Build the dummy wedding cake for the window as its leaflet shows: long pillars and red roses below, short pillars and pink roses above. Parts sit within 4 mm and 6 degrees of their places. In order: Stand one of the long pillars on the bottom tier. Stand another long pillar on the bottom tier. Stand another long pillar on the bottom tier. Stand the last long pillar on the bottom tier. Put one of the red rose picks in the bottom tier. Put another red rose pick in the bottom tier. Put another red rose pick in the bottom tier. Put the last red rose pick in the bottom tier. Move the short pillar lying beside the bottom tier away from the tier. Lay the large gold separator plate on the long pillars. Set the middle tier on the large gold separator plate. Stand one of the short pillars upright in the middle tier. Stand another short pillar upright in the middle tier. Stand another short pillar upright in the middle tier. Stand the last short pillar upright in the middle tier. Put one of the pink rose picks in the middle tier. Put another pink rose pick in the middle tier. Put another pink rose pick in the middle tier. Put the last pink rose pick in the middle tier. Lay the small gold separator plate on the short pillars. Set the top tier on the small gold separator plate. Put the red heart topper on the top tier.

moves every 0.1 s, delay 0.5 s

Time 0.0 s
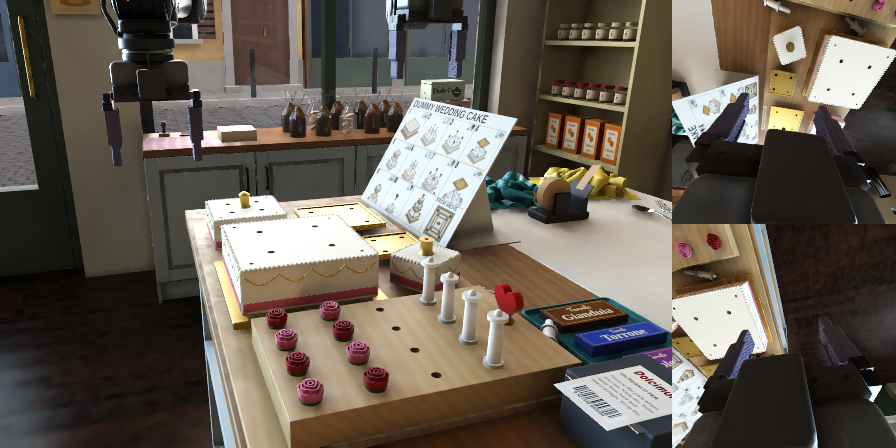C518 R442538444500600500405500469094e430480533 L540513490500600500405500469094e543482578

hold
B501501497
B503502489
B505504478
B508507466
B511509456
B513510448
B515512440
B517513433
B518514428
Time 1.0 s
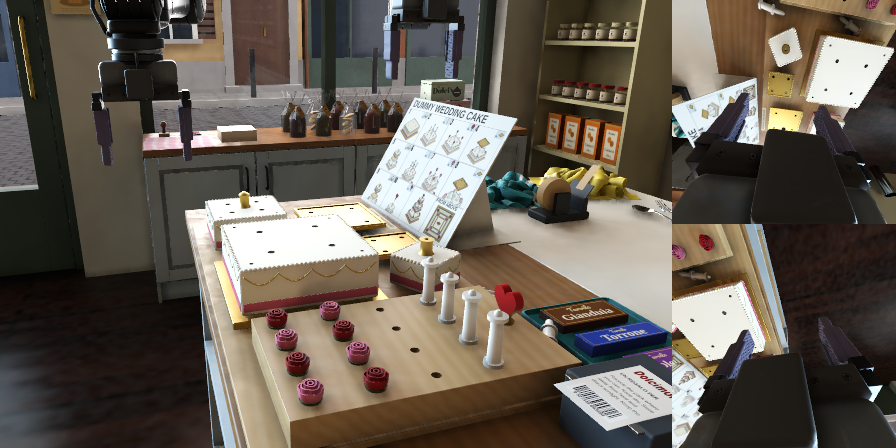C518 R435539445500600500403500475094e429480535 L536513485500600500403500475094e544482572

B519514425
B519514423
B519515424
B519515425
B518514428
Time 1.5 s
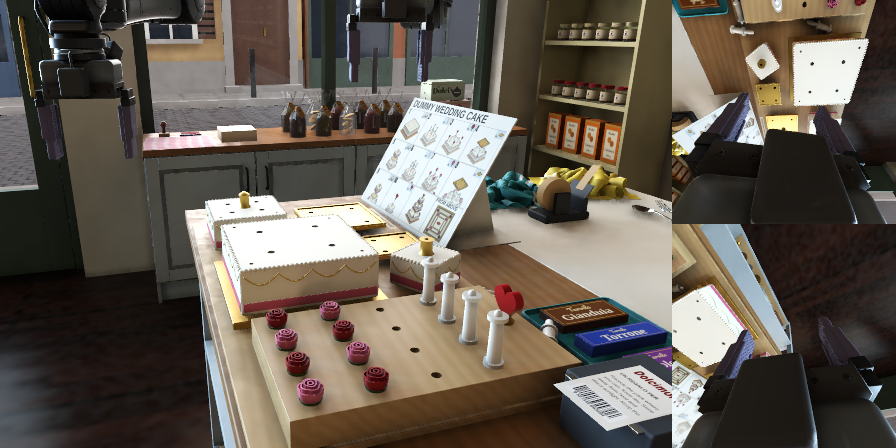C518 R411538453500600500400500499094e426480543 L519513468500600500400500499094e547482551

B516512433
B515511440
B513510448
B511509456
B508507466
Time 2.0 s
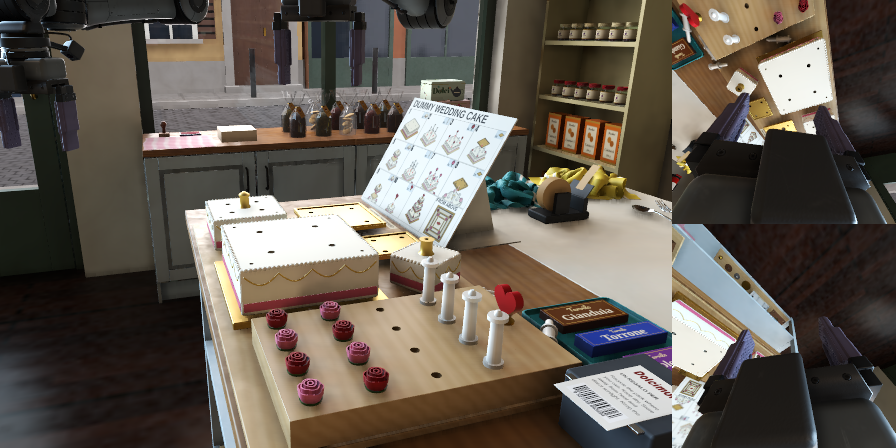C518 R385538471500600500404500528094e425480552 L492513455500600500404500528094e543482526

B506505476
B503502488
hold
hold
hold
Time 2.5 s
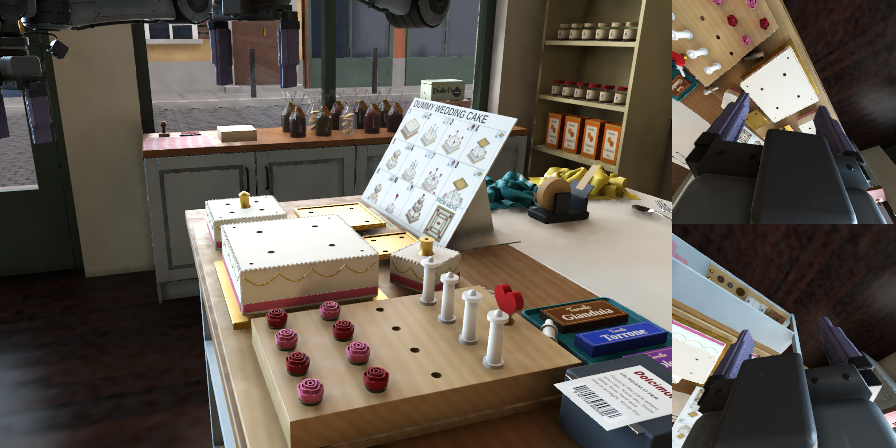C518 R371538487500600500411500545094e426480559 L473513450500600500411500545094e537482510

hold
hold
hold
R500505500e500505500 L500505500e500505500
R500512500e500512500 L500512500e500512500
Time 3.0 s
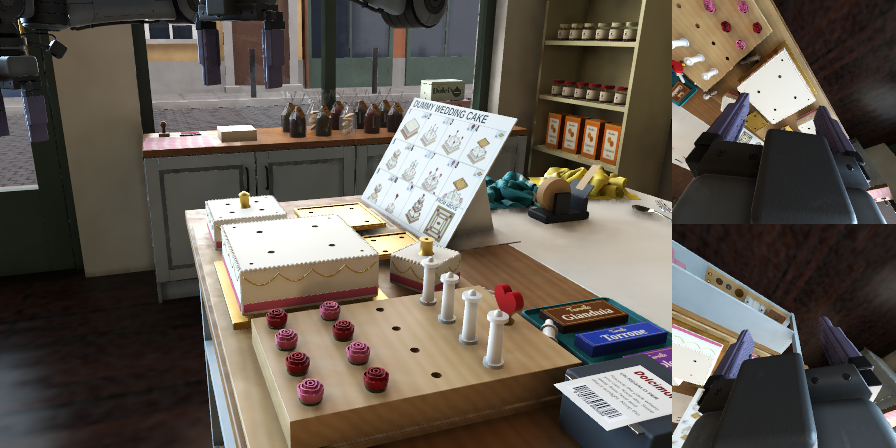C518 R370539488500600500412500547094e426480559 L471513450500600500412500547094e536482509

R500520500e500518500 L500520500e500518500
R500525500e500520500 L500525500e501520501
R500523500e500520500 L500523500e501521501
R500521500e500520500 L500521500e501520500
R500519500e500520500 L500519500e500520500
R500519500e500520500 L500519500e500520500
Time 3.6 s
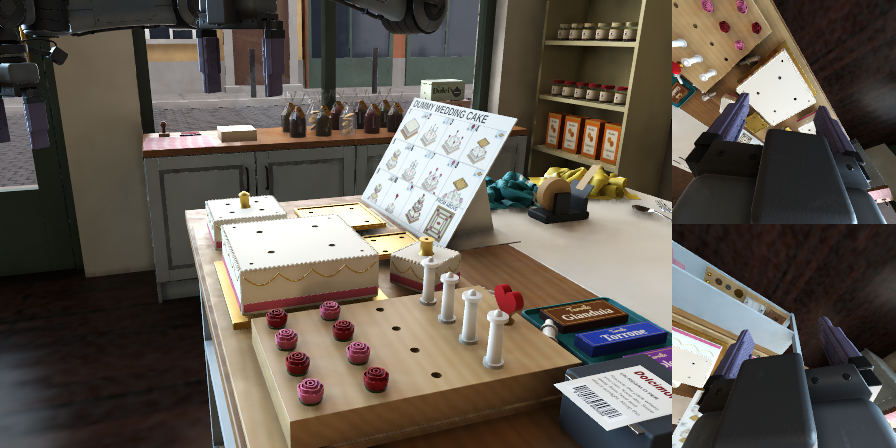C518 R370544489500600500412500547094e426484559 L471519450500600500412500547094e536486509

R500517500e500520500 L500517500e499520500
R500511500e500517500 L500510500e499517499
R500503500
hold
hold
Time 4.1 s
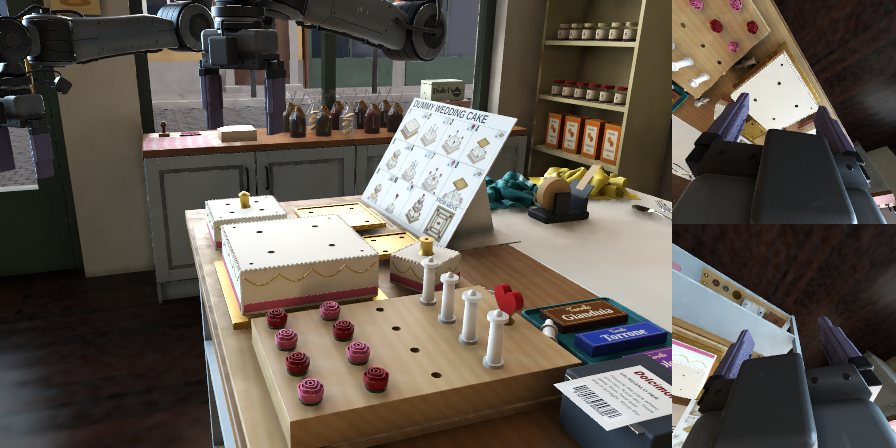C518 R369556488500600500412500547094e426495559 L471531450500600500412500547094e536498509

hold
hold
L511505498500499500460
L523510496500497500460
L534515495500496500460
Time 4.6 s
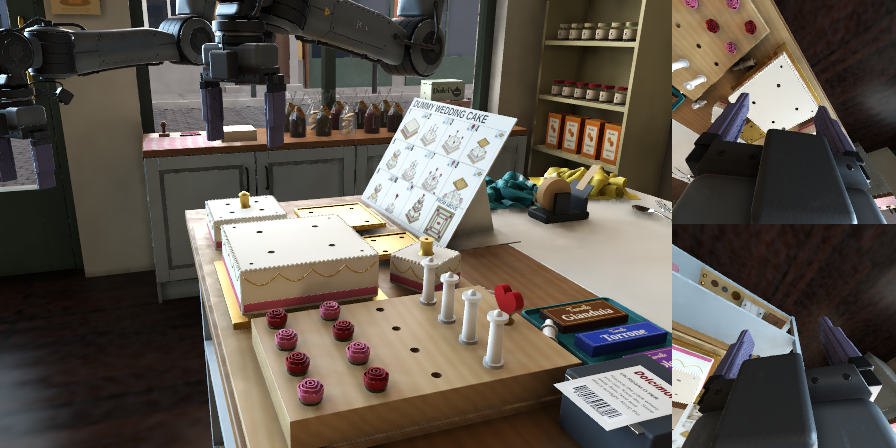C518 R370558488500600500412500547094e426500559 L471533450500600500412500547094e536502509

L541518493500495500500
L545520492500494500460
L546520492500494500471
L546519493500495500500
L545519493500495499500
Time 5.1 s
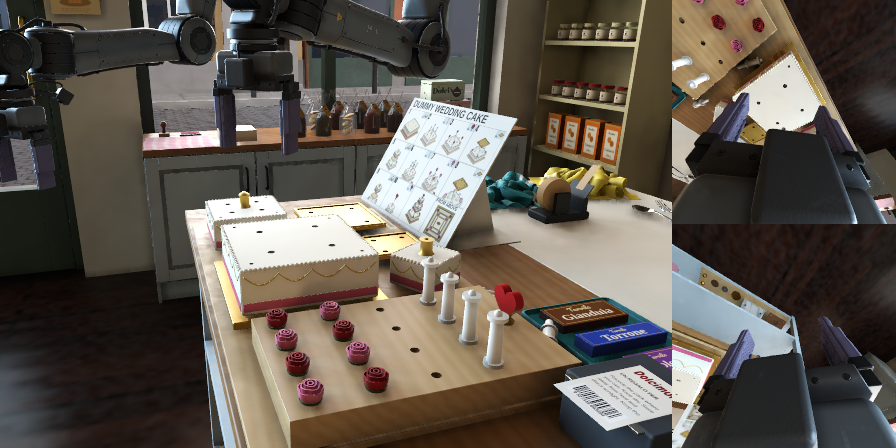C518 R370558488500600500412500547094e426500559 L480537448500600500410500544085e541503512

L545520493500495499500
L545520492499494500500
L545520492499494500500
L544520493500495499500
L542523493500495499500
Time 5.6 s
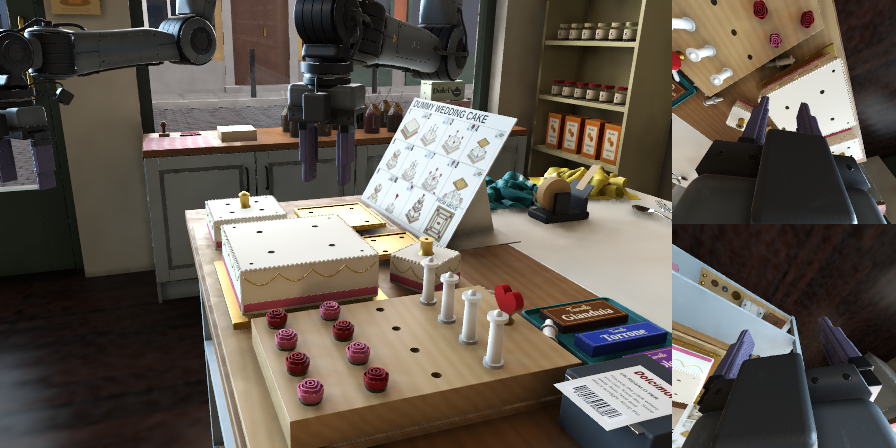C518 R370559489500600500412500547094e426500559 L505548444500600501406500534042e551505521

L538526493500495500500
L526524496
L514519497499499500500
L505511499499499499500
L501504500
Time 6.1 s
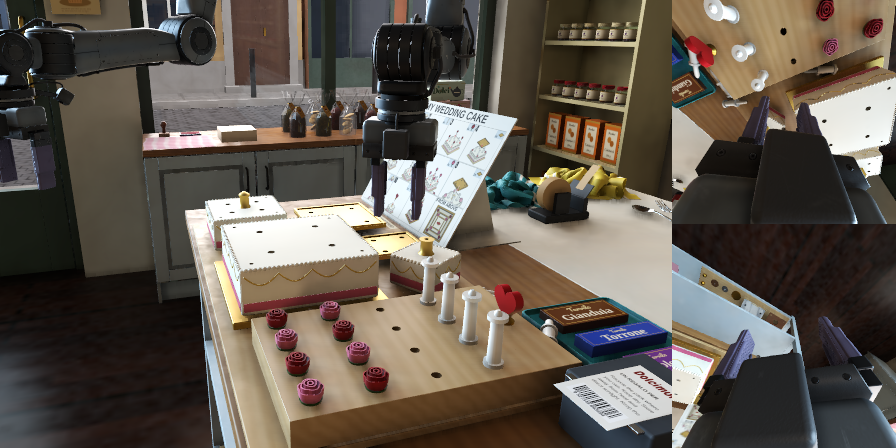C518 R370559488500600500412500547094e426500559 L530560440500600500403500524042e553505527

hold
hold
hold
L500509499
L500520499
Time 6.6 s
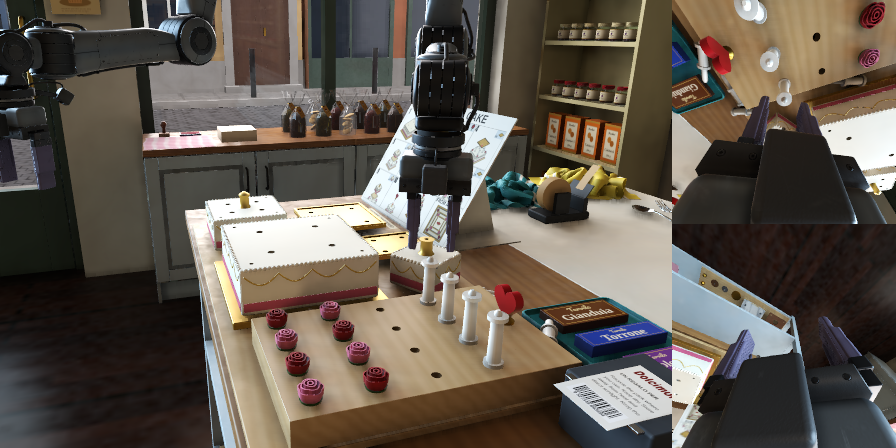C518 R370559489500600500412500547094e426500559 L537568438500600500402500521042e553505527

L500527499
L500530500
L500529500
L500525500
L500519500
L500513500
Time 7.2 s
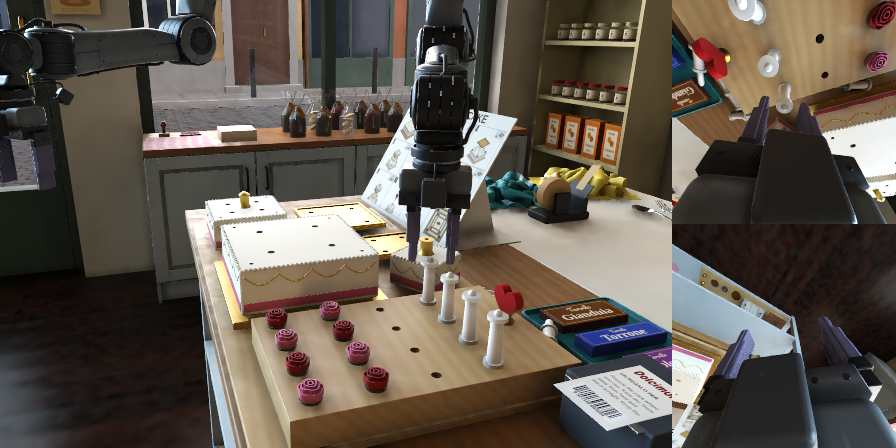C518 R370559489500600500412500547094e426500559 L537576438500600500402500521042e553505526

L500507500
hold
hold
hold
L500500500500500500460
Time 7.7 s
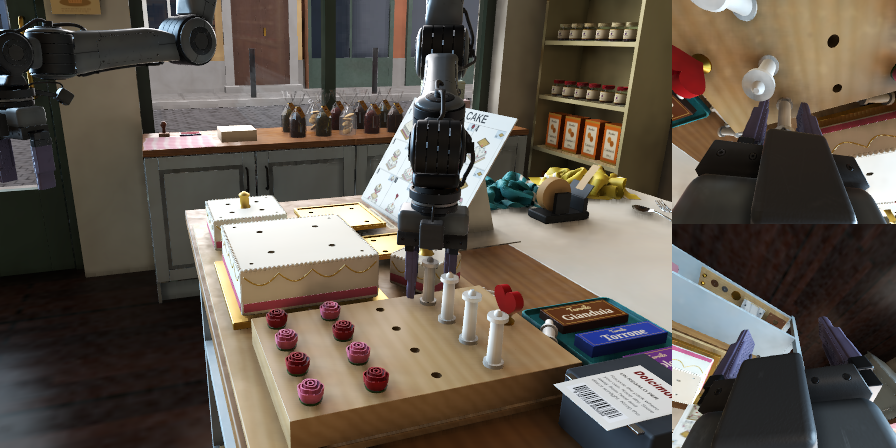C518 R370559489500600500412500547094e426500559 L537588438500600500402500521042e552505523

hold
hold
hold
hold
hold
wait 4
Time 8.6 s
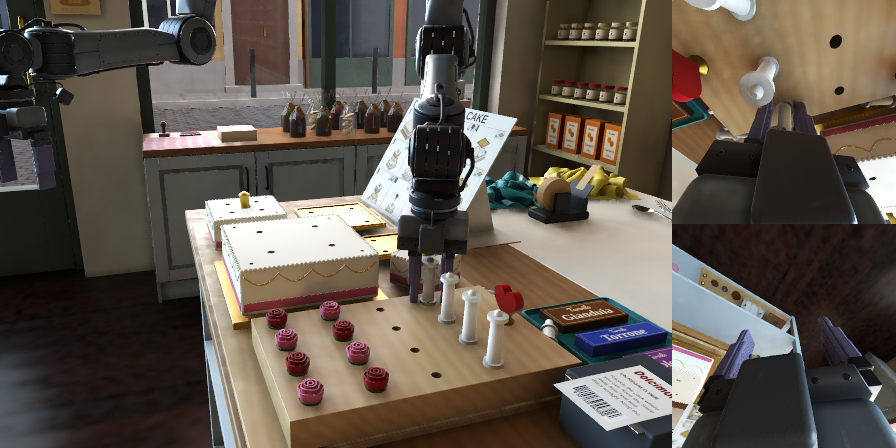C518 R370559489500600500412500547094e426500559 L537589438500600500402500521024e552505523

L500492500
L500484500
L500477500
L500473501
L496466503
L488462507
L477466514
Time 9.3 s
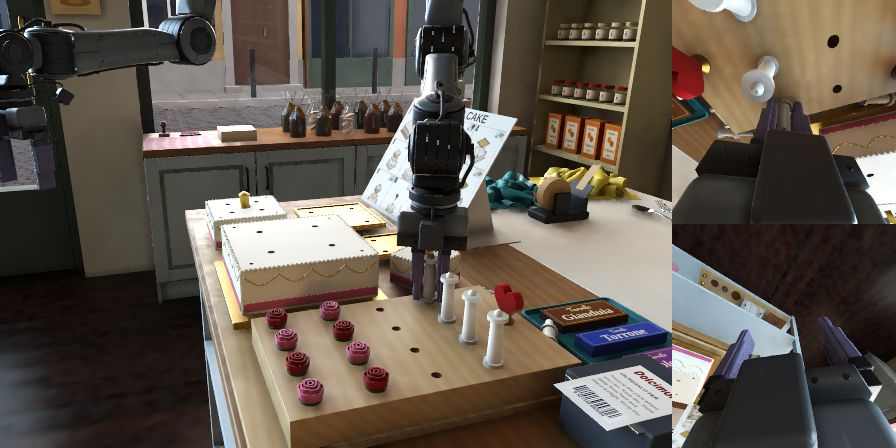C518 R370559489500600500412500547094e426500559 L537585438500600500402500521023e552505524

L468474520
L463484525
L460491526
L459494526
L459495527501500501500
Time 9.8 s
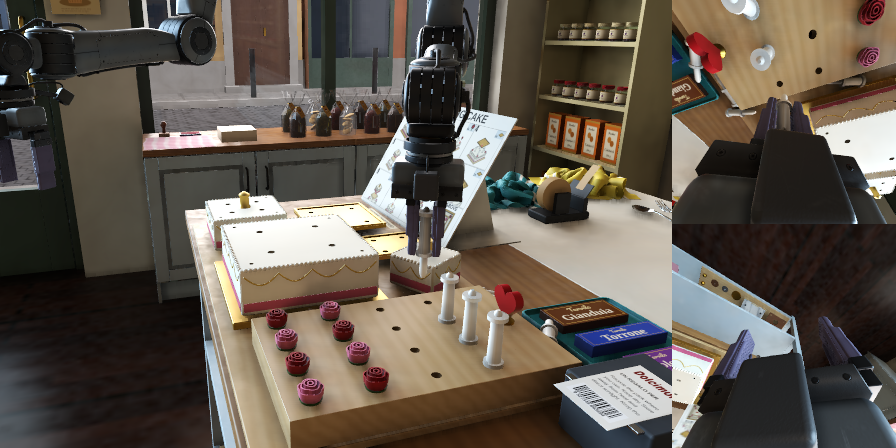C518 R370559488500600500412500547094e426500559 L532567441500600499402500521023e554504529

L459495527
L458495527
L459494526
L459494526
L458495526
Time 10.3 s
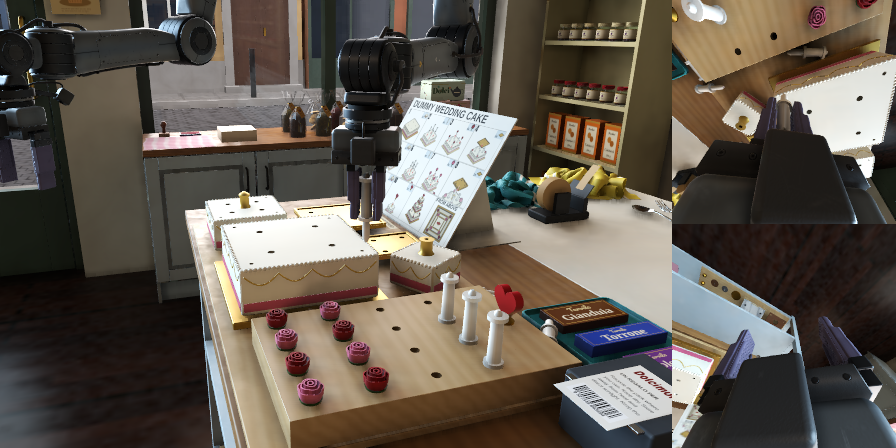C518 R370559488500600500412500547094e426500559 L510561456500600500402500521023e559504532

L459496526
L459499526
L462503524
L473509518
L485513510
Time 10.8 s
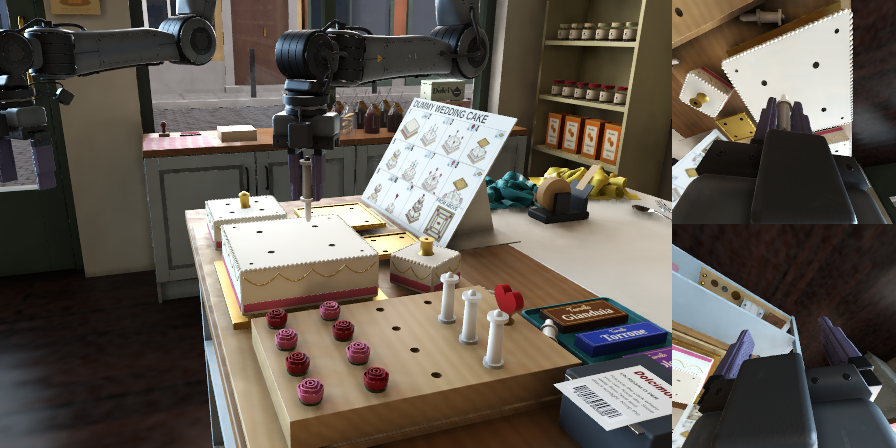C518 R370559489500600500412500547094e426500559 L488558471500600500402500521023e559504526

L494509504
hold
hold
hold
hold
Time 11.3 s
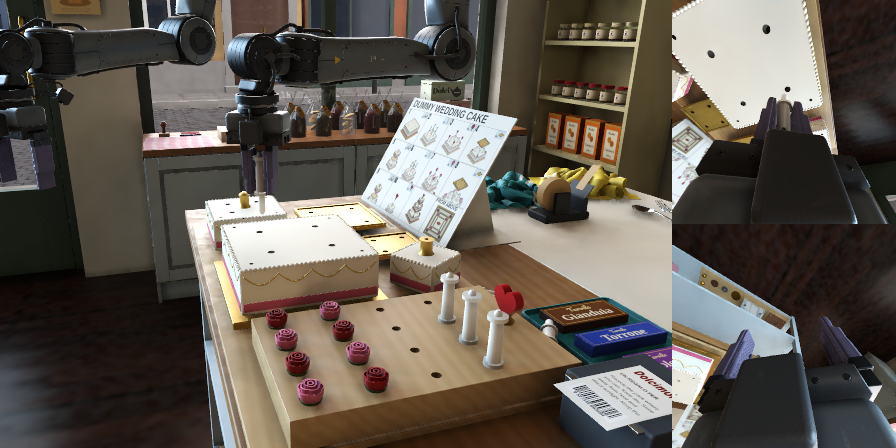C518 R369559489500600500412500547094e426500559 L471561482500600500402500521023e551505522

L500507500
L499513500
L499514500
L500512500
L500511500
L500510500
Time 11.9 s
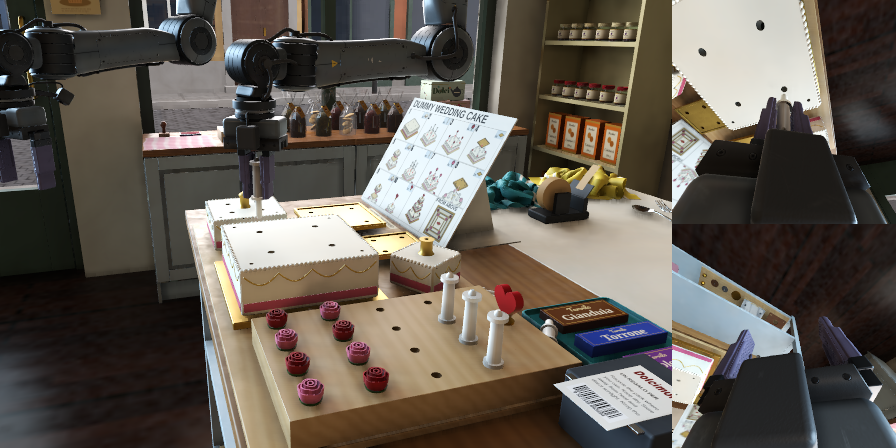C518 R370559488500600500412500547094e426500559 L470563482500600500402500521023e551505522

L500512500
L500515500
L500516500
L500514500
L500508500
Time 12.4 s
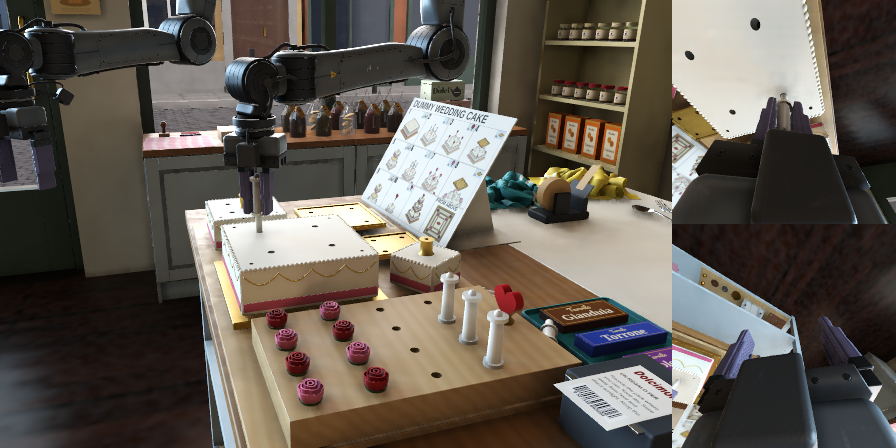C518 R370559489500600500412500547094e426500559 L470570482500600500402500521023e549505523

hold
hold
L500500500
hold
hold
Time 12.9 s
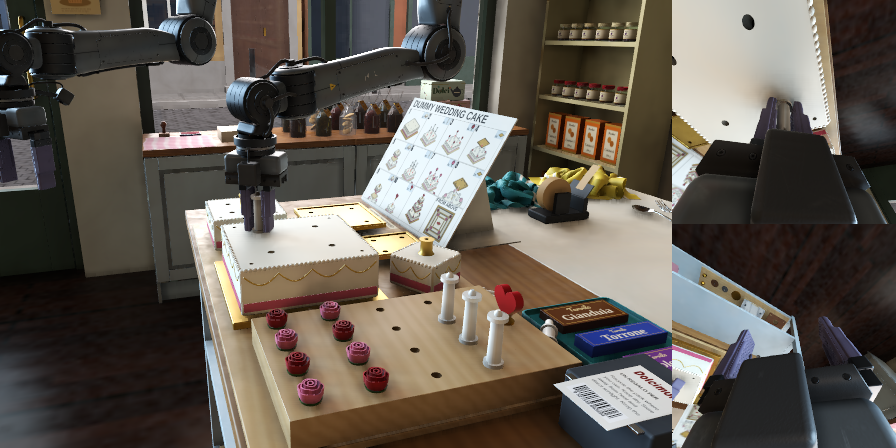C518 R370559489500600500412500547094e426500559 L470577482500600500402500521023e548504524

hold
L500500500500500500514
hold
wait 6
L500485500500500500504
L500469500
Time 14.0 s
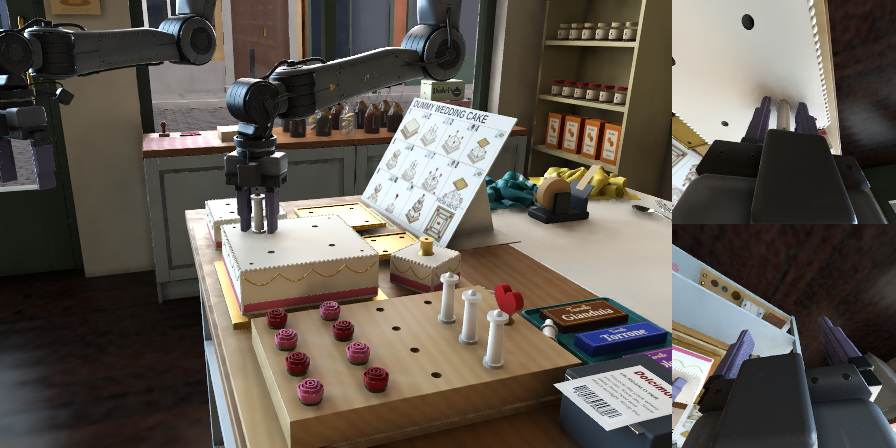C518 R370559488500600500412500547094e426500559 L470577482500600500402500521037e548505524

L500459499
L502455498
L514462489
L527475479
L536490472
L540500469
L541504468
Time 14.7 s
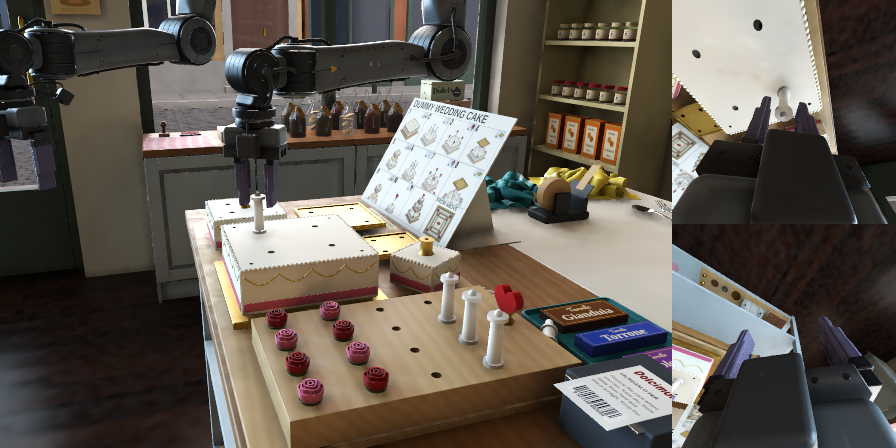C518 R370559489500600500412500547094e426500559 L470560482500600500402500521041e551505522

L541505468
L541506468
L540506468
L540506467
L541506467
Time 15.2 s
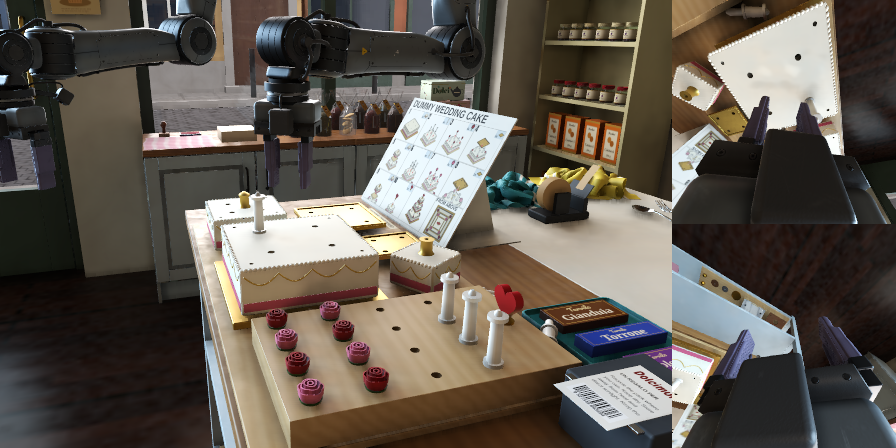C518 R370559489500600500412500547094e426500559 L489555467500600501402499521041e557504525

L541506468
L541505468
L540505467
L540506467
L540510468
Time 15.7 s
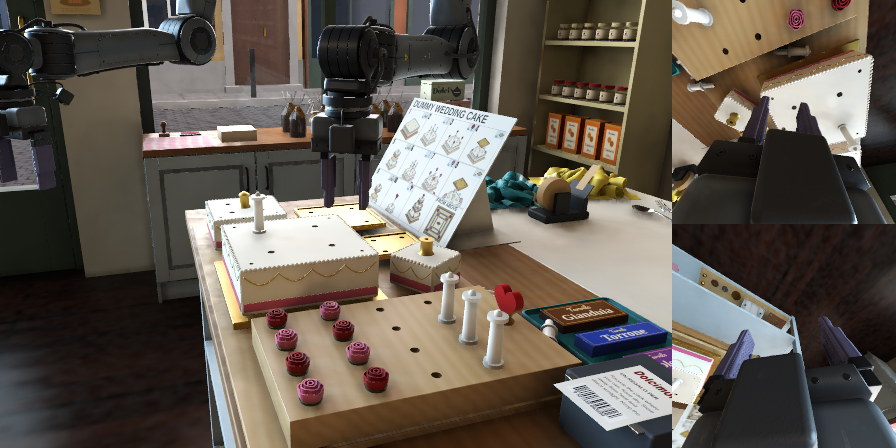C518 R370559488500600500412500547094e426500559 L512558448499600501402499521041e555504528

L537514472
L526516480
L514517489
L505511496
L501504499
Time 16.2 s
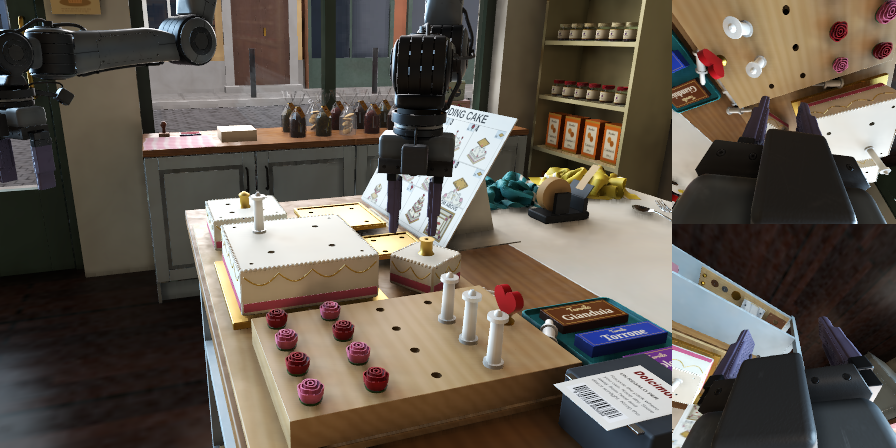C518 R370559488500600500412500547094e426500559 L534562431499600501402499521041e551504519

hold
L500500500
hold
hold
L500510500
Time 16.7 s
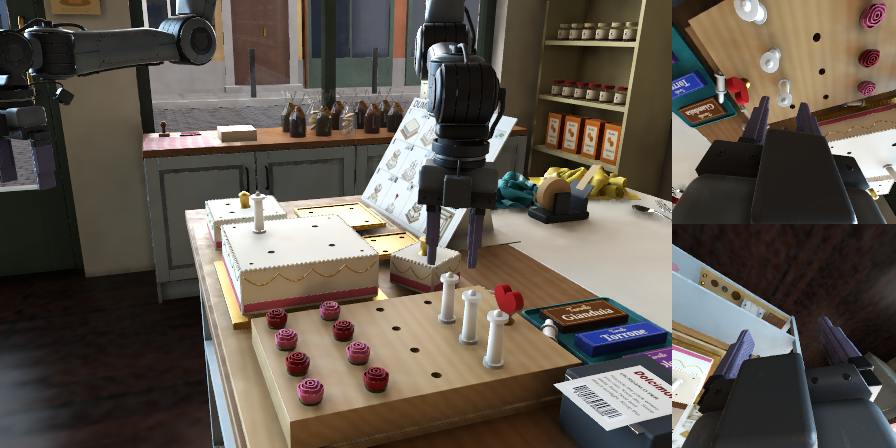C518 R370559489500600500412500547094e426500559 L542569424500600500402500521041e551504514

L499520499
L499527499
L500530499499500500500
L500529500
L500525501
L500518500
L501513500
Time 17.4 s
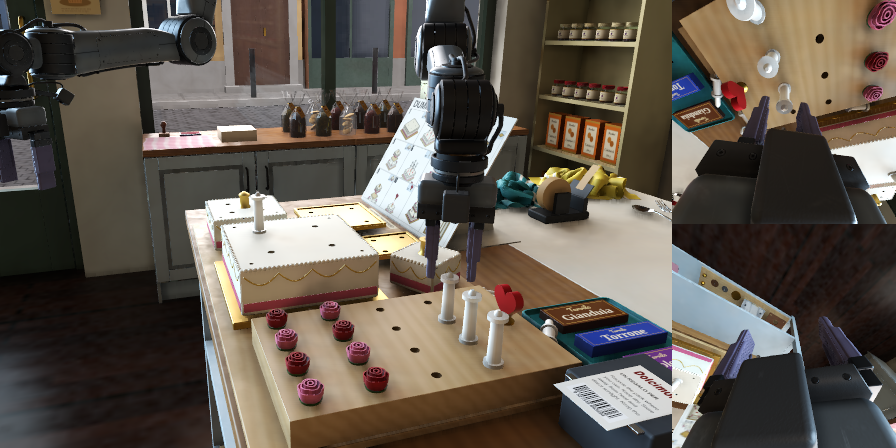C518 R370559488500600500412500547094e426500559 L542576424500600501402500521041e550504512

L501507500
L500502500
hold
hold
L500500500500500500460
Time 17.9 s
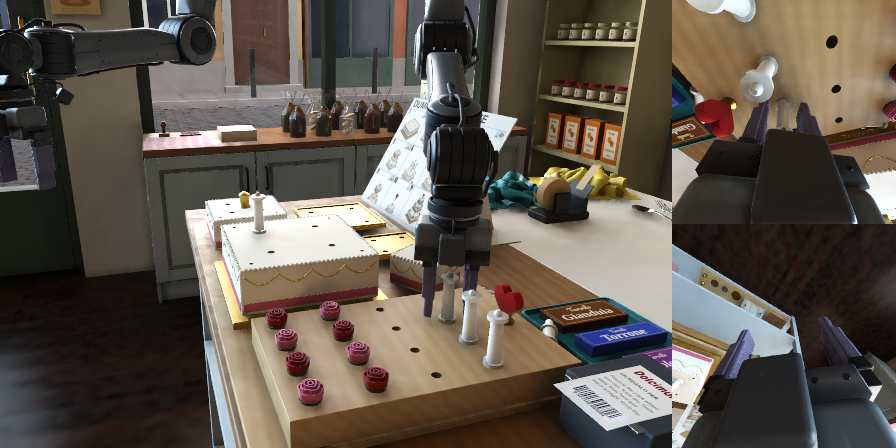C518 R370559488500600500412500547094e426500559 L542588424500600500402500521041e550503509

hold
hold
hold
hold
hold
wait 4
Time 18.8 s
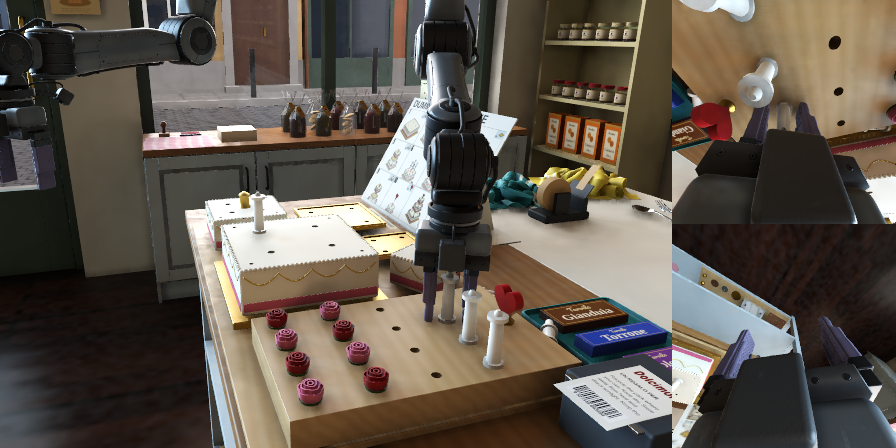C518 R370559489500600500412500547094e426500559 L542589424500600500402500521025e550503509

L500492500
L500483500
L500478501
L499475504
L496474518
L492476535
L488482548
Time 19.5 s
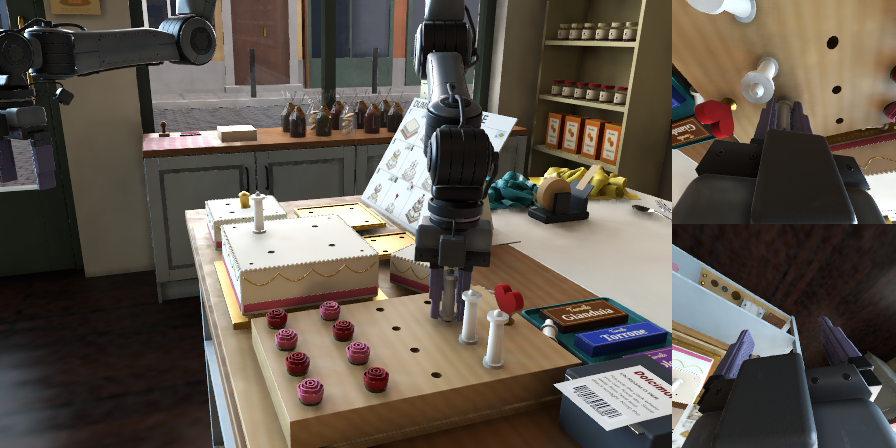C518 R370559489500600500412500547094e426500559 L542585424500600499402500521023e550504511

L486487551
L484489551
L480489550
L475488549
L471488545
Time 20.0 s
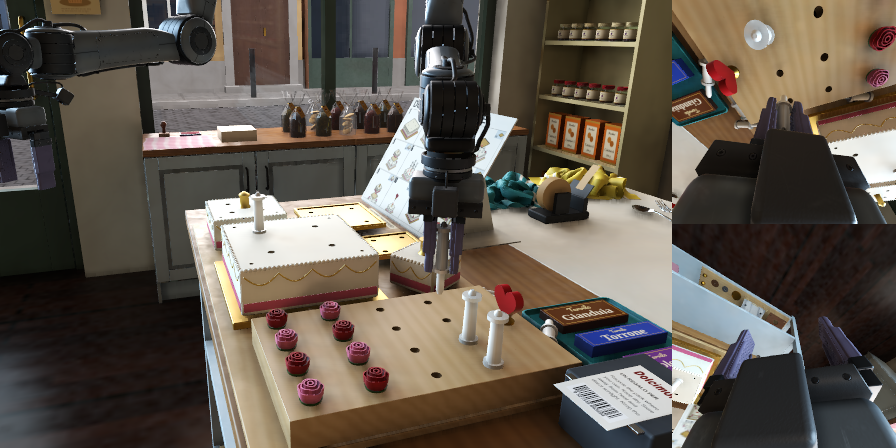C518 R370559489500600500412500547094e426500559 L539572438500600499402500521023e552505527

L467488541
L463488537
L459488534
L456489531
L453491528
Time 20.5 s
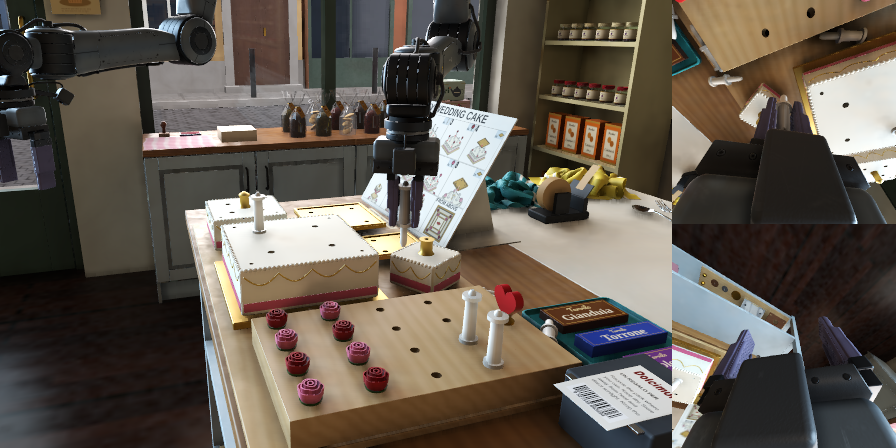C518 R370559489500600500412500547094e426500559 L527565465500600499402500521023e564501547

L455496526
L466505518
L479512511
L490510505
hold
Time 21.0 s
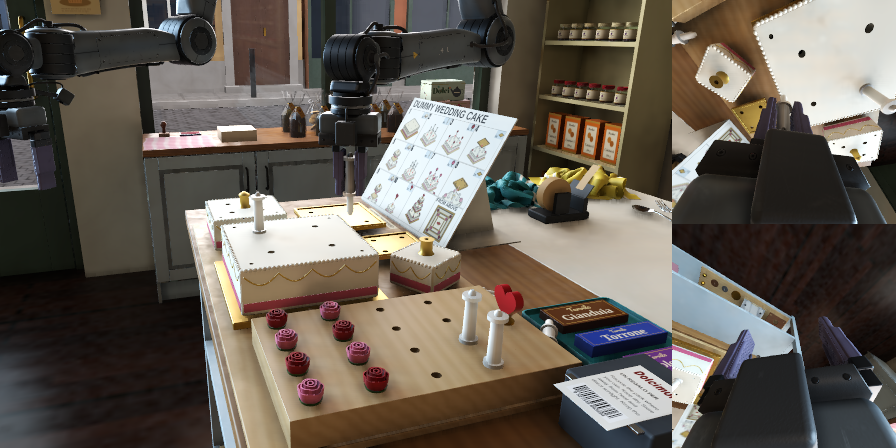C518 R370559489500600500412500547094e426500559 L504559484500600499402500521023e576500537

hold
hold
hold
L500506499
L500512499
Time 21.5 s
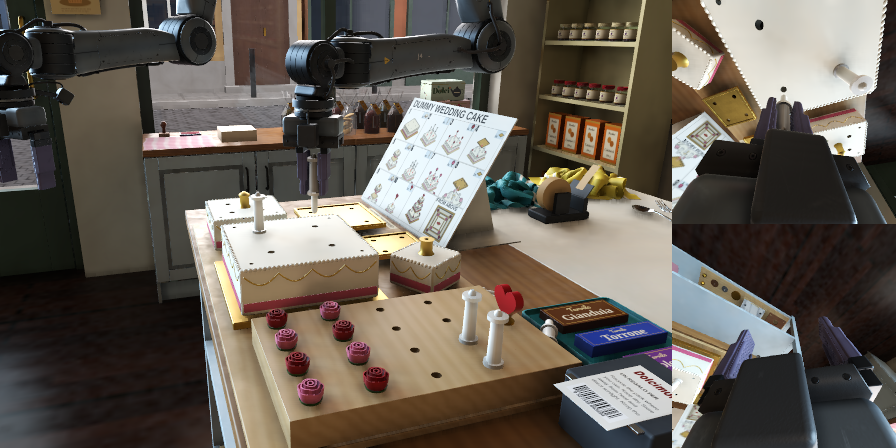C518 R370559489500600500412500547094e426500559 L494562490500600500402500521023e573502532

L500513500
L500512500
L501511500
L500510500
L500513500
L500515499
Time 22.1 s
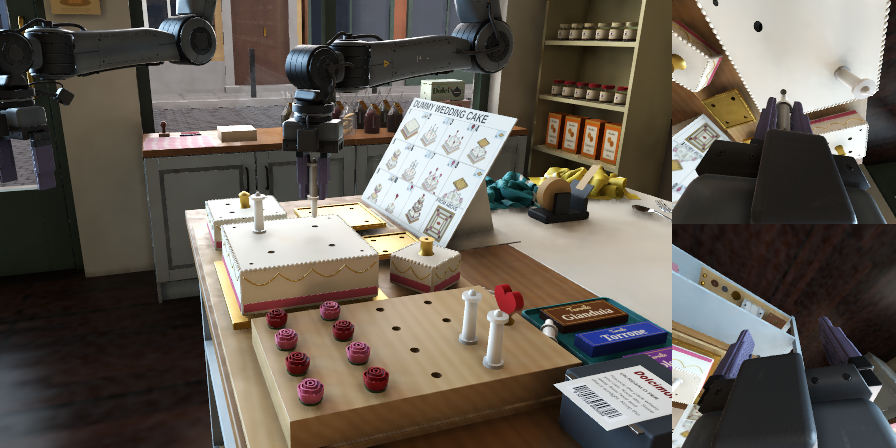C518 R370559488500600500412500547094e426500559 L494566489500600500402500521023e572502533

L499515500
L499514500
L500508500
hold
hold
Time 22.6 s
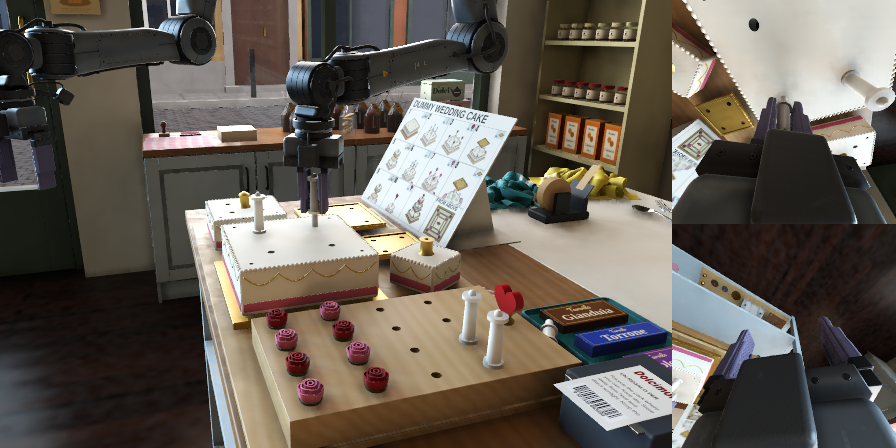C518 R370559489500600500412500547094e426500559 L494573489500600500402500521023e570502535

L500500500500499500514
hold
hold
hold
hold
